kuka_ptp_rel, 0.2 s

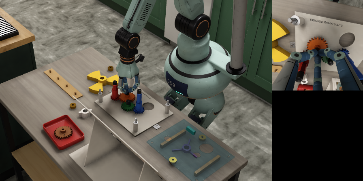R joints 0 9 130 0 30 -70, 326 -2 52, 0 0 -100, 34 94 0, 3, tips 0 -8 145, 8 5 144, -8 5 146. Torso joints 166. Base. Camera 1171 1030 1115, -51 -59 -63, -77 64 2

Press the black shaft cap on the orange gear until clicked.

PTP_REL {A1 -0.22, A2 -0.73, A3 0.04, A4 -0.11, A5 0.65, A6 0.31}
GRIP(0.0)
